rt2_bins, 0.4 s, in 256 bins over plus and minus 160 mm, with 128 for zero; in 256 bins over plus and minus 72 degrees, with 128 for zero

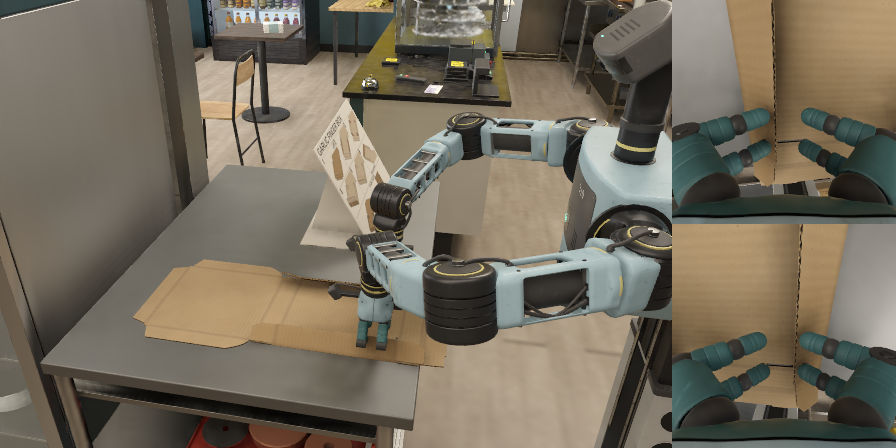R 460 -57 18, 0 11 -99, 2 -99 -11, 28, tips 19 -23 109, 19 21 109, -19 22 109, -19 -22 109. L 457 94 17, 1 -12 -99, 2 -99 12, 27, tips 19 23 110, 19 -20 108, -19 -21 108, -19 23 109. Base. Camera 327 989 771, 20 -85 -48, -97 -23 0

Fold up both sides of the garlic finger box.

0 128 106 137 118 128 128 203 128 128 128 128 130 129 128 129 129 128 128 128 127 151 136 138 128 128 202 128 128 128 128 126 129 128 127 129 128 128 128 128 128 128
